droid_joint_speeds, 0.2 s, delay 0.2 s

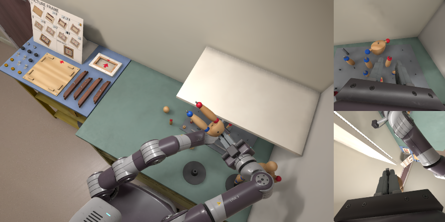R joints 35 -1 -3 90 -113 -88 62, 425 -192 459, 57 72 -38, -78 35 -51, 7. L joints -39 55 -12 71 -42 21 -130, 634 -202 128, 73 -28 -63, -37 -93 -1, 35. Torso joints 566. Base. Camera 57 -154 1284, 39 21 -90, 49 -87 0

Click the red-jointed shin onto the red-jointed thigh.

[0.00, 0.01, 0.00, -0.01, 0.00, 0.00, 0.00, 1.00, 0.04, 0.30, -0.03, -0.40, 0.38, 0.11, -0.40, 0.63, 0.000, 0.000, 0.000, 0.00]
